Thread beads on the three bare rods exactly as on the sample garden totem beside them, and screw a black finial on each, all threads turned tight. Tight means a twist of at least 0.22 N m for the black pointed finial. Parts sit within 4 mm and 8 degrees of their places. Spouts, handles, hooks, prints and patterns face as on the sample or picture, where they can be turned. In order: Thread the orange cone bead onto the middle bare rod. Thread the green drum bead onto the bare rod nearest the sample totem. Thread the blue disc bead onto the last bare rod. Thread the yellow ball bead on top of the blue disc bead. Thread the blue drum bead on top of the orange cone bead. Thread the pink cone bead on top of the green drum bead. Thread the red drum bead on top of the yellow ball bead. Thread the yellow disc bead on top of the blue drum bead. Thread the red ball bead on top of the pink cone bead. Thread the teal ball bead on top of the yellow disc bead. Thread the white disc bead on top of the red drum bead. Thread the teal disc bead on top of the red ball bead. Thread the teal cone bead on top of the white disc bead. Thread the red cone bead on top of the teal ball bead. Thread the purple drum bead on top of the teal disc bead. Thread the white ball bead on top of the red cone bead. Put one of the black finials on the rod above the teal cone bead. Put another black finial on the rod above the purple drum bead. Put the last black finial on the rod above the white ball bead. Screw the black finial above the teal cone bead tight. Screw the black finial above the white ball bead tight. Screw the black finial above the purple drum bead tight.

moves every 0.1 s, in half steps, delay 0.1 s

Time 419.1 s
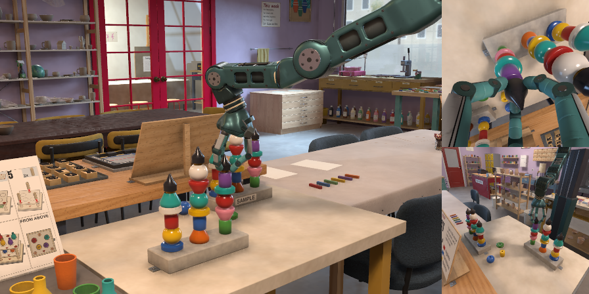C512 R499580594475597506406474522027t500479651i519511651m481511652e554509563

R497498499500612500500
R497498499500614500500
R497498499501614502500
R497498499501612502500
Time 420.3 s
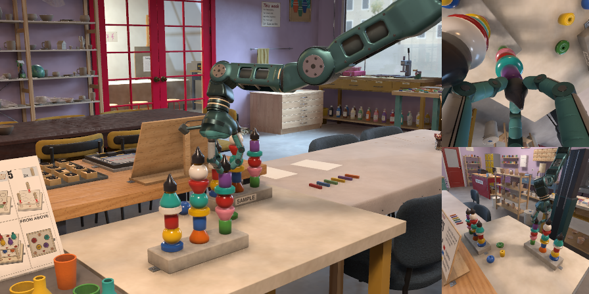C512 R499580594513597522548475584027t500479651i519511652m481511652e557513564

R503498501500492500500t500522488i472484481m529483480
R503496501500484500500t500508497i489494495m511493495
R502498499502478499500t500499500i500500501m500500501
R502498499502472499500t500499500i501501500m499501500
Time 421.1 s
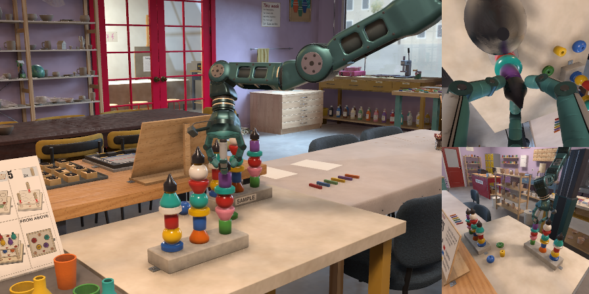C512 R499580594498597526494474596033t500474651i521512652m478512652e556511564

R503500501500388500500m498501500
R503500501500388500500i501501500
R503498501500388500500t500499501i502501501m498501501
R501498502500388500500
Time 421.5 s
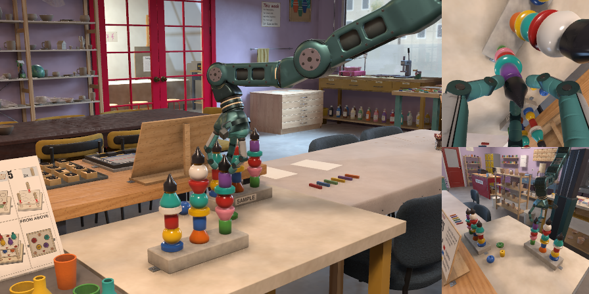C512 R499580594479597516424474560037t500473651i523513652m477514652e555509564

R501500502500388500500t500499501
R501500502500388500500t500499500i501501500
R499500503500388500500t500499500
R499500503500388500500
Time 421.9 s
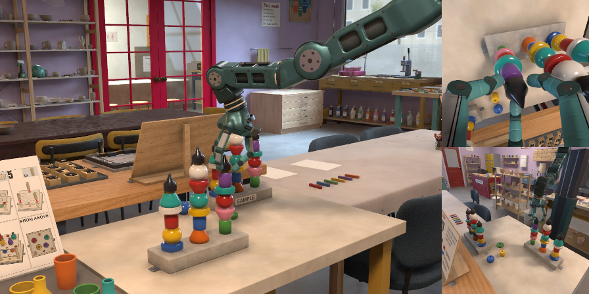C512 R499580595474596495405474485040t500472652i525514652m475514652e555510563

R498500501500388500500
R498500501500390500500
R497500502503388501500
R496500500501388502500
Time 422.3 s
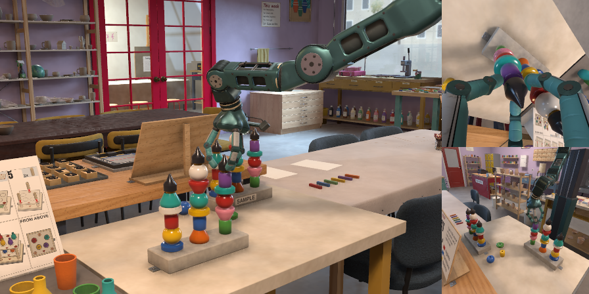C512 R499580595486596477447473420041t500471652i525515652m475514652e556512562

R497500499500388500500
R497500499500390500500
R497500499501390502500
R497500499501396502500
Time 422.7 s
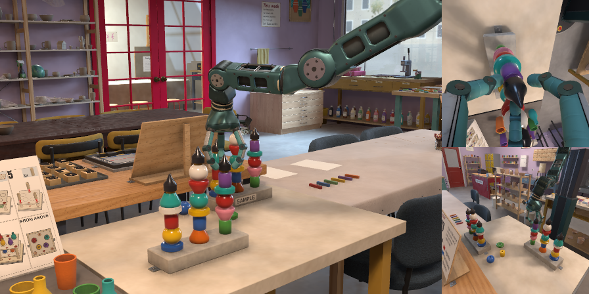C512 R499580594507596474523473406041t500471652i525515652m475514652e557514561

R498500501500434500500
R501500502500476500500
R501500502
hold
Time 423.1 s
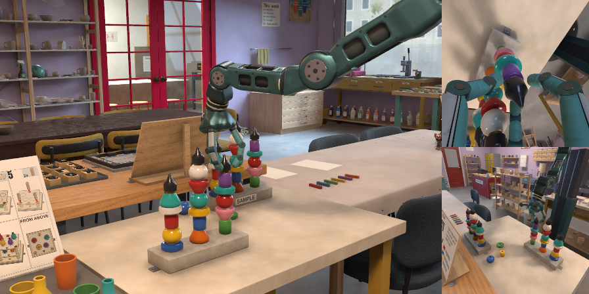C512 R499580595516597479558474423041t500471652i525515652m475514652e558515561

hold
R500500500500508500500t500502500i498499500m502499500
R500500500500516500500t500508500i493496500m507496500
R502500499500518500500t500511500i490494500m510494500
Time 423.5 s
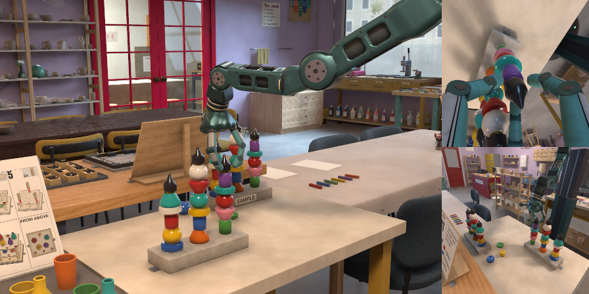C512 R499580595515597478555474421039t500472652i524514652m476514653e558516561

R503500501500526500500t500511500i490494500m511494500
R504500500500558500500t500504498i494496497m507496496
R506502499499592498500t500516491i479488486m522487485
R506502499499608498500t500528482i467481473m535480471
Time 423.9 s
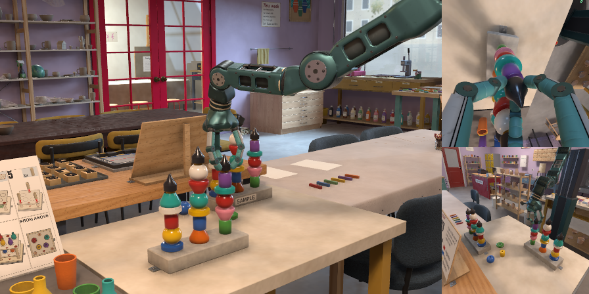C512 R499580595506597475526474407029t500477653i520511653m480511654e558516561

R504500500499612498500i468481475m534480473
R503498498502612499500t500521488i474485482m528484481
R505498497502612499500t500520490i475485484m526484483
R503498498500612500500
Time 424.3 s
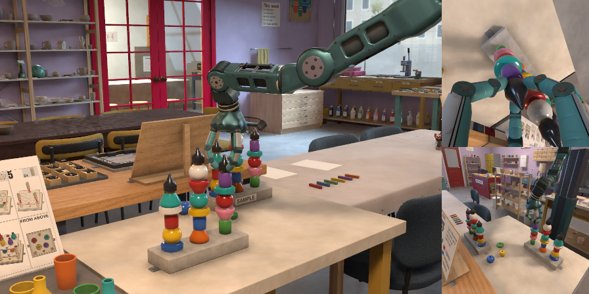C512 R499580595486597478449474418027t500478651i519511652m481511652e556513562

R502498496497612499500t500522489i473485482m528483481
R502498496498614501500t500525487i470483478m531481477
R501498497500612500500t500527484i467481474m534480473
R501498497500612500500t500527485i468481476m534480474
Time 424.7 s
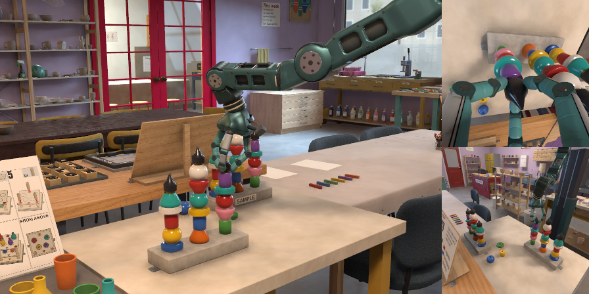C512 R499580594474596495405474483027t500478651i519511652m481511652e555511563

R500498496500612500500t500521490i474485483m527484482
R499496498500612500500t500520490i475486484m526484483
R499496498498612501500t500523488i472484480m530482479
R497498499498612501500t500526486i468482477m533480475
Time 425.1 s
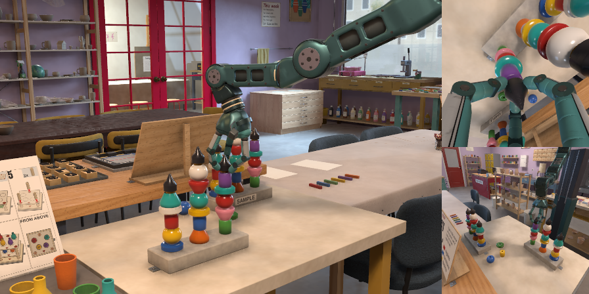C512 R499580594480597516423474558027t500478651i519511652m481511652e554509563

R497498499500612500500t500529483i465480472m536479471
R497496499500614500500t500526485i468481476m533480474
R497498502501614502500t500527484i467481474m534480473
R497498502501612502500t500528483i466480472m535479471
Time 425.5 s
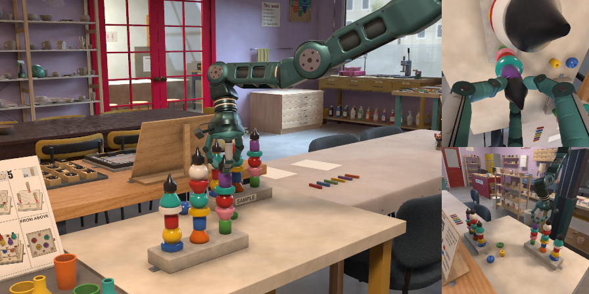C512 R499580594498597525492475596026t500478651i519511651m481511652e555509564

R498496501501604502500i466480473m536479471
R498496501500566500500t500523488i471483480m530482478
R500496500500526500500i472483480m529482479
Rt500522489i473484481m529482480
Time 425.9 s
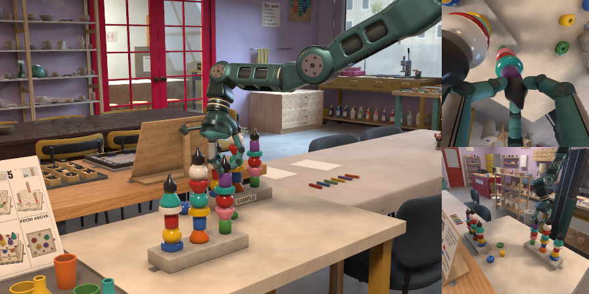C512 R499580594513597521548475584026t500478651i519511651m481511652e557512564

Rt500520491i475485484m526484483
Rm526484482
Rt500520490m526484482
R502496499
R502494499
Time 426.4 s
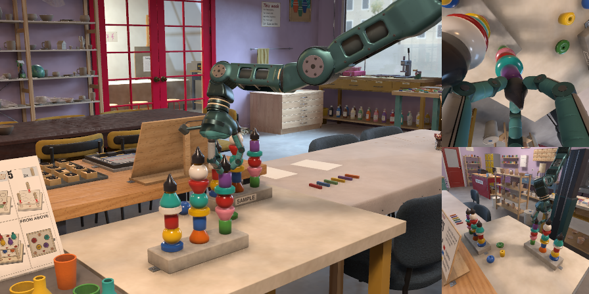C512 R499580594513597521548475584027t500478651i519511652m481511652e557513564

Rm526484483
Rt500522489i473484482m527483481
Rt500521490i474485483m527483482
Rt500522489i473484482m527482481
R502494499502496499500t500511495i486491492m515490492
R502494499502488499500t500500499i499500500m501500500
